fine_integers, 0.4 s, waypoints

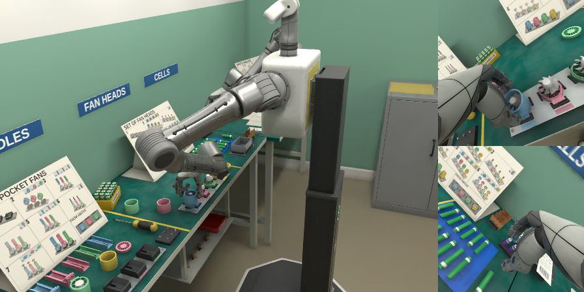R 573 -499 168, 1 0 -100, 96 26 1, 56, tips 13 15 134, 25 87 136, 7 87 136, -11 43 71. L 393 206 63, -1 -2 -100, -100 -5 1, 59, tips 12 -13 134, 25 -88 135, 7 -88 135, -11 -44 71. Base. Camera -269 1404 863, 37 -84 -40, -92 -39 -4
57307,-49860,16839,19067,24939,87,5612,1267,1452,13400,2549,8664,13593,697,8705,13556,-1074,4318,7110,39338,20588,6262,22569,-21497,111,5887,1245,-1318,13396,2540,-8806,13547,672,-8845,13547,-1060,-4386,7075,0,0,0

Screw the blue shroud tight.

57327,-49928,16785,18963,24972,-58,5697,1290,1412,13410,2550,8646,13592,693,8651,13552,-1078,4363,7057,39153,20510,6262,26267,-17173,37,5862,1210,-1317,13393,2538,-8803,13549,672,-8856,13550,-1061,-4395,7019,32,-82,8
